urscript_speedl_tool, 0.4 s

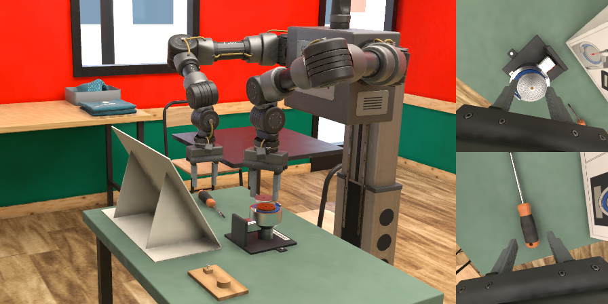R -64 574 1826, 0 100 0, -92 0 -39, 56. L 109 505 1513, 0 100 0, -90 0 43, 54. Base. Camera 642, 1 25 97, 100 -2 0

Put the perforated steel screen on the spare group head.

speedl(in_tool([0.000, 0.000, 0.000, 0.00, 0.00, 0.00]), a=5) # right
rq_move(126) # right
speedl(in_tool([0.206, 0.038, 0.003, 0.00, -0.01, -1.04]), a=5) # left
rq_move(199) # left
set_base([0.000, 0.000, 0.000])
